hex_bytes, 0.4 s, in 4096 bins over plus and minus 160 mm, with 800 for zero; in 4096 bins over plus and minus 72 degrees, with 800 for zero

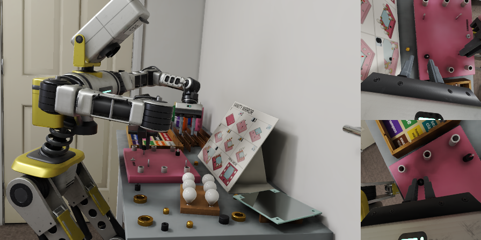R -113 363 1344, 3 88 48, 100 0 -7, 16. L 50 309 1399, -3 88 -47, -100 0 7, 36. Base. Camera 430, 2 18 98, 100 -8 0

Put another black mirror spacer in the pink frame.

7878028D1800800800E88800800800800800800AB2800800800
